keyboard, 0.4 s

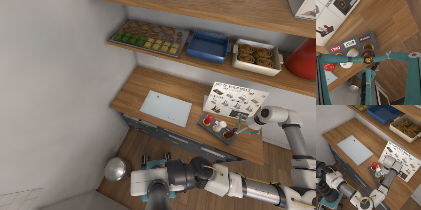R 576 822 240, 0 100 0, 0 0 -100, 28, tips 0 -21 167, 18 10 167, -18 10 167. Base. Camera 1010, -1 87 49, 100 1 0

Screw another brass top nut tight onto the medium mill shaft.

> a33 r18 w23 q14 z2 index 1 1 0
